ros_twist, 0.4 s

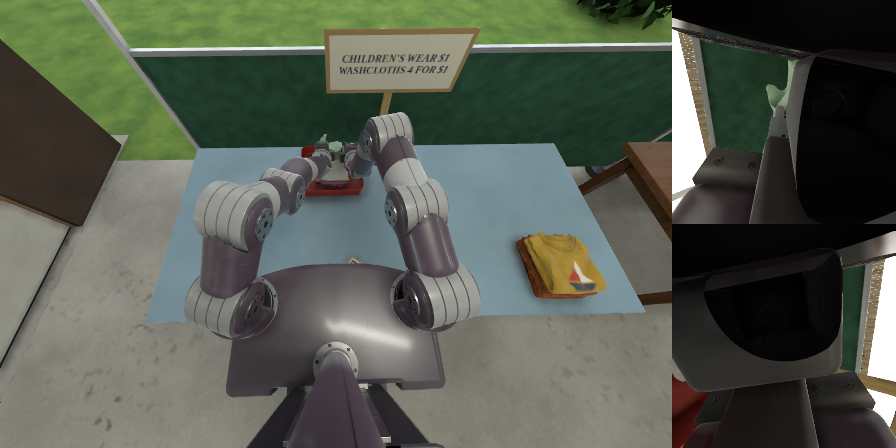R 673 -67 114, 84 13 -53, 53 0 85, 2. L 676 24 118, 84 -5 -55, -55 0 -84, 3. Base. Camera 3 -2 842, 42 -1 -91, -3 -100 0

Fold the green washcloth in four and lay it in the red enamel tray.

right_twist: {linear: {x: -0.075, y: 0.004, z: -0.030}, angular: {x: 0.00, y: 0.14, z: 0.00}}
right_gripper: {position: 0.000}
left_twist: {linear: {x: -0.075, y: 0.002, z: -0.032}, angular: {x: 0.00, y: 0.13, z: 0.00}}
left_gripper: {position: 0.000}
cmd_vel: {linear: {x: 0.000, y: 0.000}, angular: {z: 0.000}}
